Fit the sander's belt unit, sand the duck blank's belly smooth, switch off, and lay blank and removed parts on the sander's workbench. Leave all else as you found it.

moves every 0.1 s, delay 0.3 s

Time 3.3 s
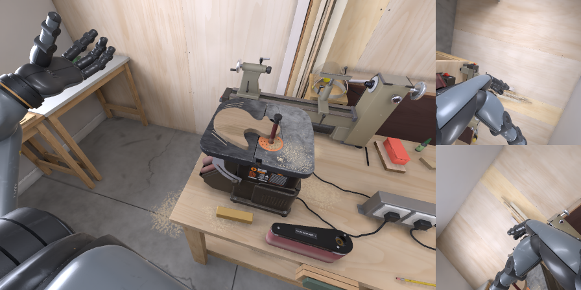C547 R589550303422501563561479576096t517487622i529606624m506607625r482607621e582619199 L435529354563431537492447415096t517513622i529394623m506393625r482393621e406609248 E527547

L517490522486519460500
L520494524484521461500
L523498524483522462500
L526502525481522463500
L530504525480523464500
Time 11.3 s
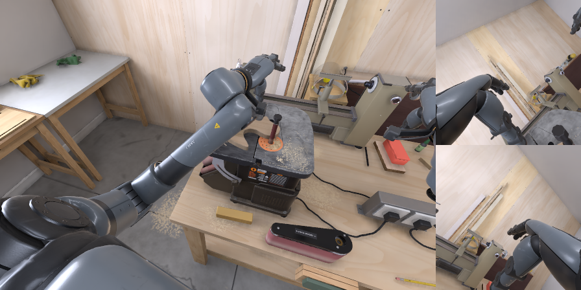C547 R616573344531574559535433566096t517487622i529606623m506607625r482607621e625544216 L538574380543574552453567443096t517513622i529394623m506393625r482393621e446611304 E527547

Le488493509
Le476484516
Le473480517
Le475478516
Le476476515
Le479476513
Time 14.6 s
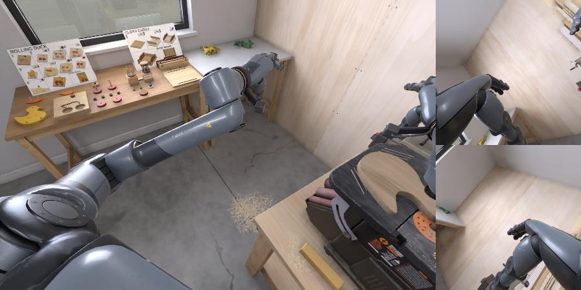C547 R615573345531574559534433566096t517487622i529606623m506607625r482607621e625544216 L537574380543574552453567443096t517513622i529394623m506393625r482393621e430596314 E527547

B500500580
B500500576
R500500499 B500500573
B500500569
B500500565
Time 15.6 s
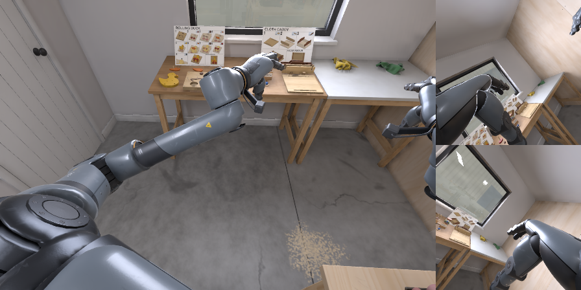C547 R615573345531574559534433566096t517487622i529606623m506607625r482607621e625544216 L537574380543574552453567443096t517513622i529394623m506393625r482393621e430596314 E527547

B500500528
R501500499 L501499499 B500500522
B500500515
R501499499 L502500499 B500500508
R501499499 B503500502
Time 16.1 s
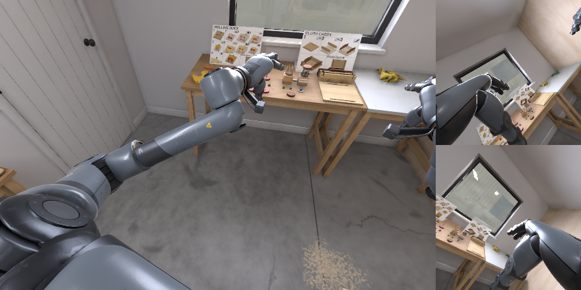C547 R615573345531574559534433566096t517487622i529606623m506607625r482607621e626544216 L538574380543574552453567443096t517513622i529394623m506393625r482393621e430596314 E527547

R501500499 B512500500
B524500499
B537500500
B547500500
B554500500
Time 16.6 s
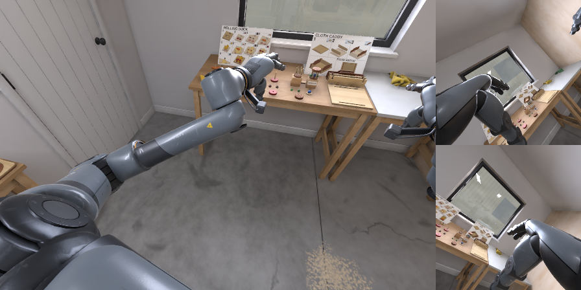C547 R616572345531574560534433566096t517487622i529606623m506607625r482607621e626544217 L538573380543574552453567443096t517513622i529394623m506393625r482393621e431597315 E527547

B558500500
B559500501
B556500501
B550500501
B542500500
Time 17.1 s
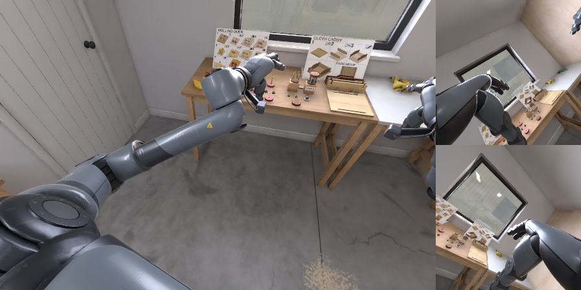C547 R616573344531574559535433566096t517487622i529606623m506607625r482607621e625544215 L538574380543574552453567443096t517513622i529394623m506393625r482393621e430596313 E527547

B532500500
B519500500
hold
B501500496
B500500490
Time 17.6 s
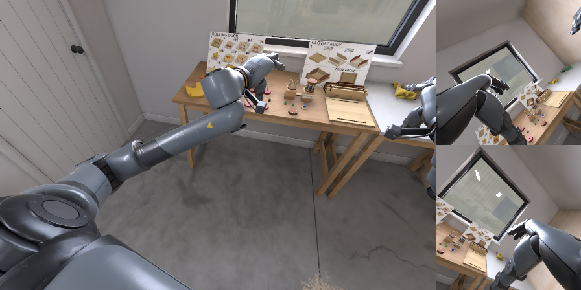C547 R615573344531575559535433566096t517487622i529606623m506607625r482607621e625544214 L538574380543574551453567442096t517513622i529394623m506393625r482393621e430596313 E527547

B500500482
B501500475
R503502502 L504502502 B502500469
B502500464
R501499498 B502500458
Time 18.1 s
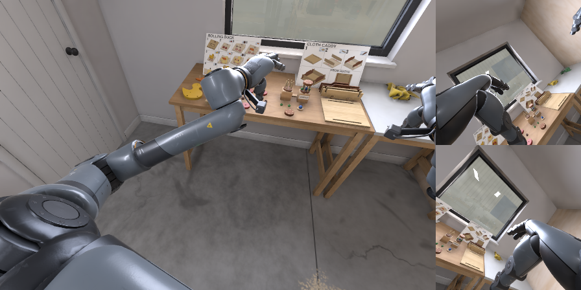C547 R616572344531574559534433566096t517487622i529606623m506607625r482607621e626544216 L538573380543574552453567443096t517513622i529394623m506393625r482393621e431597315 E527547

B502500453
R500499498 B503500447
L501500500 B503500442
R501501500 B503500438
B503500434
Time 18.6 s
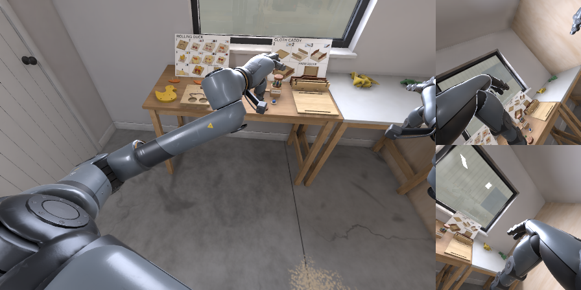C547 R616572344531574559534433566096t517487622i529606623m506607625r482607621e626544216 L538574380543574552453567443096t517513622i529394623m506393625r482393621e431597314 E527547

B504500430
R500499498 L500498498 B504500425
B504500422
B504500419
B505500418
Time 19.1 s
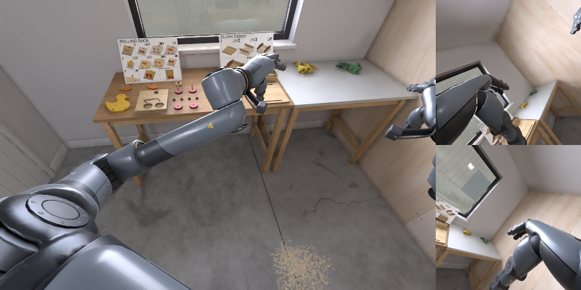C547 R616573344531574559534433566096t517487622i529606623m506607625r482607621e625544215 L538574380543574552453567443096t517513622i529394623m506393625r482393621e431597314 E527547

B505500415
L500500499500501500500 B504500414
B504500413
R500499498 B505500413
B505500413
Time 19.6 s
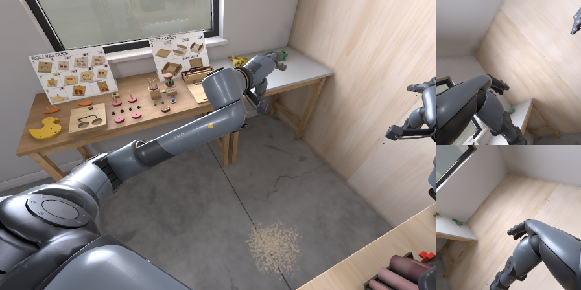C547 R616573344531574559534433566096t517487622i529606623m506607625r482607621e625544215 L539574380543574552453567443096t517513622i529394623m506393625r482393621e431597314 E527547

B504500414
B504500415
B505500417
B505500420
B504500422
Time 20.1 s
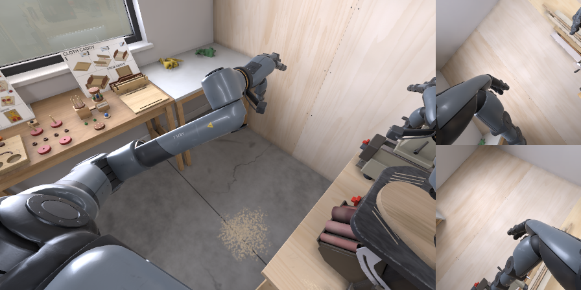C547 R616573344531574559534433566096t517487622i529606623m506607625r482607621e625544215 L539574380543574551452567443096t517513622i529394623m506393625r482393621e431596314 E527547

B504500426
B504500429
R499499500 B504500433
L499500500 B503500437
B503500443
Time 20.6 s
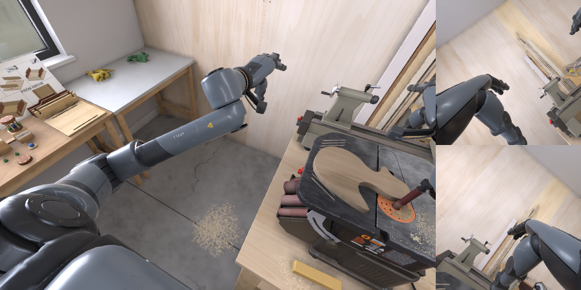C547 R616573344531574559534433566096t517487622i529606623m506607625r482607621e625544215 L539574380543574551452567443096t517513622i529394623m506393625r482393621e431596314 E527547

R499500500 B503500448
L498499500 B503500454
B502500459
B502500465
L499500500500499500500 B502500471
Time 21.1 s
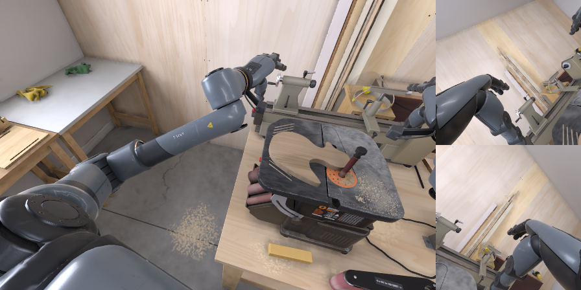C547 R616572344531574559534433566096t517487622i529606623m506607625r482607621e625544215 L539574380543574551452567443096t517513622i529394623m506393625r482393621e431596314 E527547

R498500500 B501500478
R498500501 B501500484
R498499501 L498500500 B501500491
R499499501
hold
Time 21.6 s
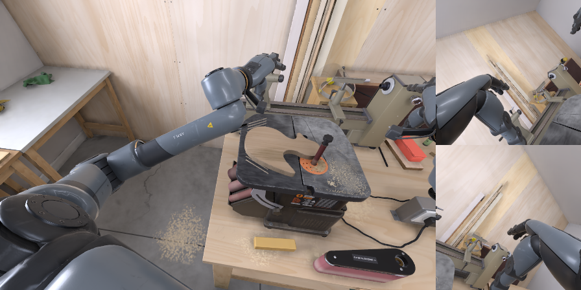C547 R616573344531574559535433566096t517487622i529606623m506607625r482607621e625544215 L538574380543574552453567443096t517513622i529394623m506393625r482393621e431597314 E527547

hold
hold
hold
hold
E490502
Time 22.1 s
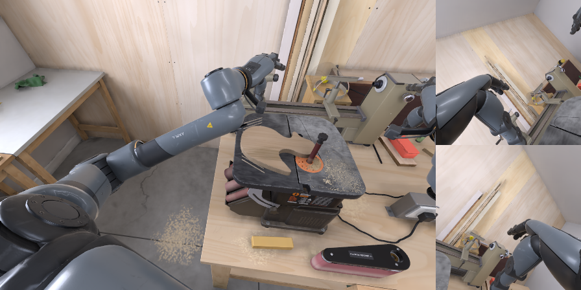C547 R616572344531574559534433566096t517487622i529606623m506607625r482607621e625544216 L538574380543574552453567443096t517513622i529394623m506393625r482393621e431597314 E527547

E465508
E432515
E404521
E393524
E402522
E430516
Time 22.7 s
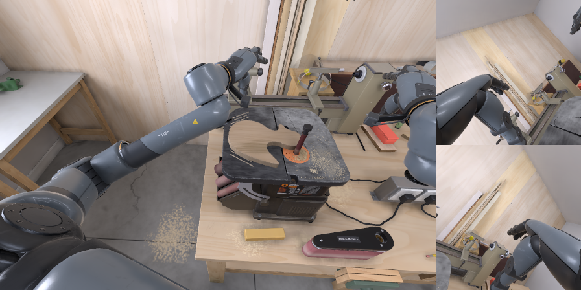C548 R601572358524574563526433570096t517487622i529606623m506607625r482607621e626543231 L520573384536574556460567437096t517513622i529394623m506393625r482393621e421596305 E520548

hold
hold
hold
R501500500 L501500500
hold
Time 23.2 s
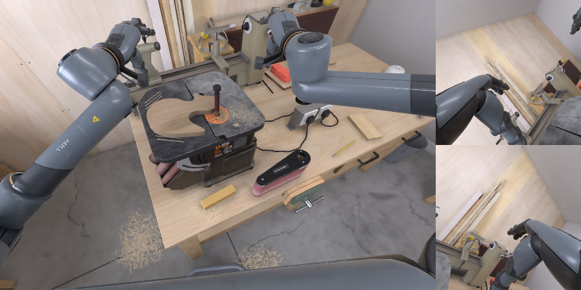C554 R534570390494574567493433574096t517487622i529606623m506607625r482607621e612541288 L449571378508574567492567426096t517513622i529394623m506393625r482393621e395594264 E494554

hold
hold
R499500500 L499500500
Lr501511501
Lr504542495
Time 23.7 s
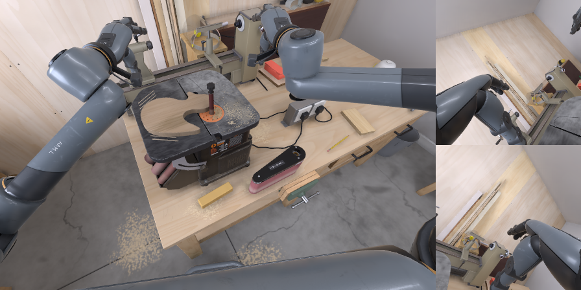C555 R531570391492574566492433574096t517487622i529606623m506607625r482607621e611541290 L447571377506574567493567426096t517513622i529394623m506393625r482393621e395594262 E493554

Lr505563468
L500499499r504553450
Lr501527455
hold
hold
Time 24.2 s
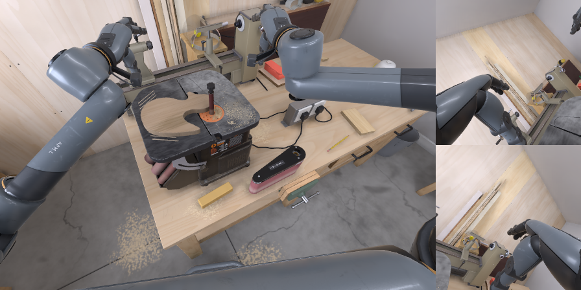C555 R531570391492574566492433574096t517487622i529606623m506607625r482607621e611541290 L447571377506574567493567426096t517513622i529394623m506393625r487447605e395594262 E493554

L501502500499499500500m500501500r500499495
L507510501495497498500t500495501i500504501m500505500
L514519501490494496500
L521529501485490493500t500494502i500504501m500505500
L526538502481487492500t500494501i499506500m500505500
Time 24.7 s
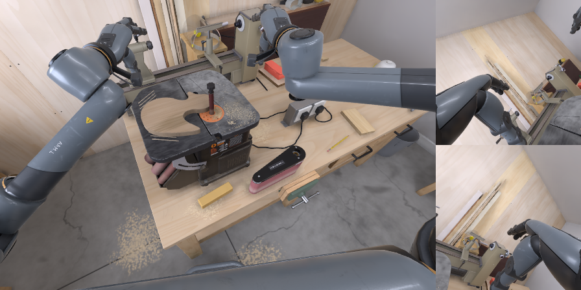C554 R531570391492574566492433574096t517487622i529606623m506607625r482607621e611541290 L447572377506575566494566425096t517513622i529394624m506393625r487460569e395594263 E493554

R501500500 L530541502479486492500m500505500
L530542502478486491500
L528542501478485491500t500497500i500501500m500503500e534503522
L525540501479486492500t500499500m500501500
L521533501483489493500
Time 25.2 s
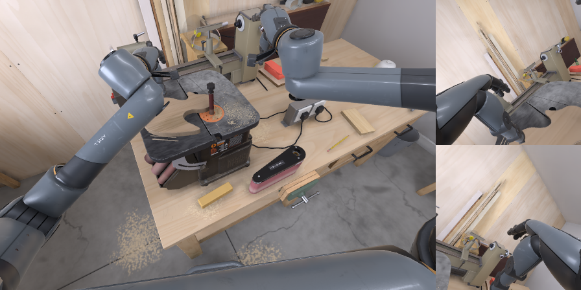C555 R531570391492574566492433574096t517487622i529606623m506607625r482607621e611541290 L459591377507591540520538410085t517504624i528403625m506402625r487460567e408599272 E493554

L516525501487492495500t500501500
L509513500493495497500i500499500
hold
L499500499
hold
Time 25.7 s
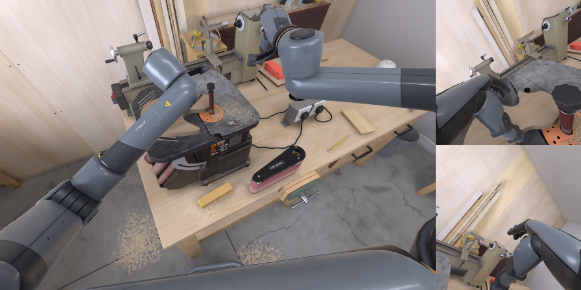C555 R531570391492574566492433574096t517487622i529606623m506607625r482607621e611541290 L471609377514598511542504409083t517503624i528404625m506403625r487460567e424600281 E493554

hold
R500500500
L501504500
L501511500500501500500
L500516499500502501500
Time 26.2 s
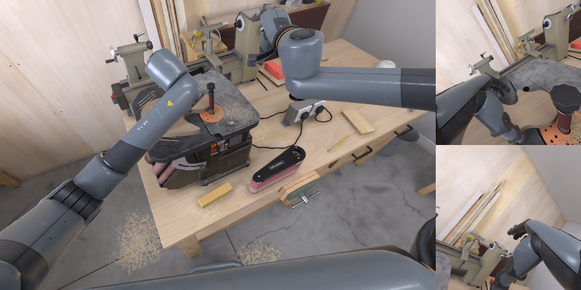C554 R531570391492574566492433574096t517487622i529606623m506607625r482607621e611541290 L471609377514598511543504410084t517504624i528403625m506403625r487460567e426600282 E493554

L500518499
L500514500500501500500
hold
L500501500
hold
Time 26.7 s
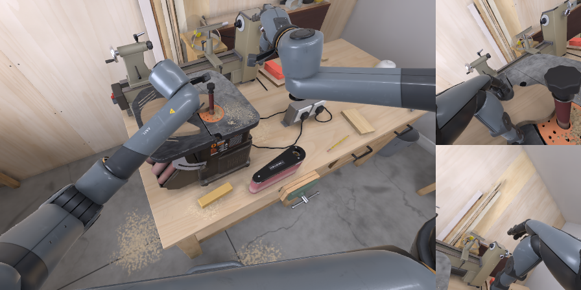C554 R531570391492574566492433574096t517487622i529606623m506607625r482607621e611541290 L471616377514599510541504409084t517504624i528403625m506403625r487460567e425601280 E493554

Lt500496500i500505500m500505500
hold
Lt500496500i500505500m500505500
Lt500496500i500505500m500505500
Lt500496500i500505500m500505500
Lt500496500i500505500m500505500
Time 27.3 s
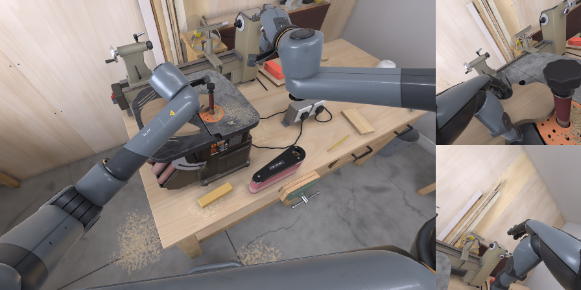C554 R531570391492574566492433574096t517487622i529606623m506607625r482607621e611541290 L471617377514598511540504409078t517501624i528406625m506407624r487460567e425602279 E493554

Lt500496500i500505500m500505500
Lt499496500i500505500m500505500
Lt499496500i500505500m500505500
Lt500496500i500505500m500505500
Lt500501500i500505500m500499500
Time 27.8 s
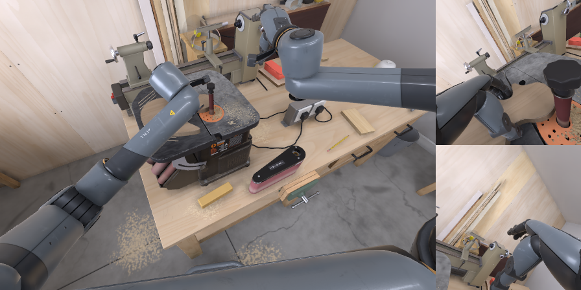C554 R531570391492574566492433574096t517487622i529606623m506607625r482607621e611541290 L471617377514598510540504409066t517496624i527413625m506414625r487460567e425602279 E493554

Li500505500m500499500
Li500505500
Li500505500
Li500505500
Li500505500
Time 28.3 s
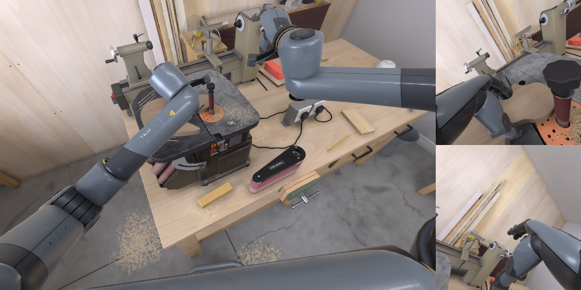C554 R531570391492574566492433574096t517487622i529606623m506607625r482607621e611541290 L471617377514598511540504409061t517495624i526421625m506416625r487460567e425602279 E493554

Li500505500
Lt500494500i500502500m500503500
Lt501481499i499508498m500509498r500500497
Lt502469497i499513497m500514497
Lt502466495i499516496m500515497r500500497
L500500500t502465494i499518495m500516496r500500497
